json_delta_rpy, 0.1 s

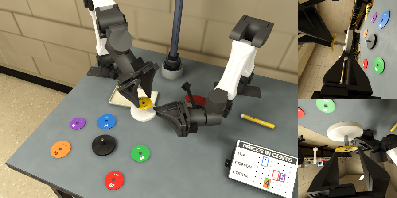R 380 -57 194, 37 63 -68, -88 47 -5, 53. L 370 -12 144, 29 -96 1, 1 -1 -100, 12. Camera 854 60 711, -68 -14 -72, -19 98 -1

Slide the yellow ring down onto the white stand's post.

{"right": {"position": {"x": -0.6, "y": 0.0, "z": -1.6}, "rotation": {"roll": 0.1, "pitch": 0.4, "yaw": -0.4}, "grip": 0.66}, "left": {"grip": 0.02}}
